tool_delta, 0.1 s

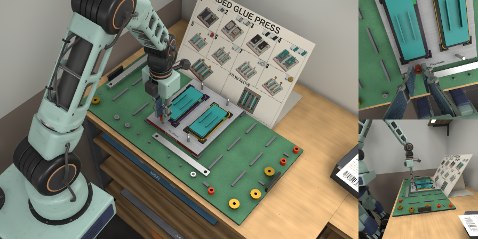R -41 1061 870, 0 100 0, 75 0 -66, 17. Base. Camera 1137, 1 78 62, 100 -1 0

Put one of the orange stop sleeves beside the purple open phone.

R500500502500500500494 B500500500
